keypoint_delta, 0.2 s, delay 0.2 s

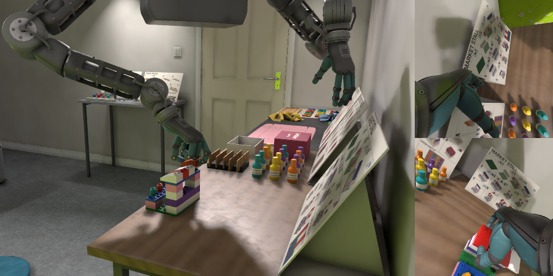R -43 287 912, 2 100 -2, 89 -2 -45, 26, tips 16 19 109, 16 75 110, 6 45 62, -10 43 56. L 348 82 999, -16 89 43, -30 -46 83, 96, tips 15 12 123, 21 -106 124, 4 -106 125, -13 -107 122. Base. Camera 390, 0 22 97, 100 -2 0

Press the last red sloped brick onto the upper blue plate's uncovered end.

R501501499513500495487501510t502519493i502484495m500500500r500500500 L500500500 B500500500
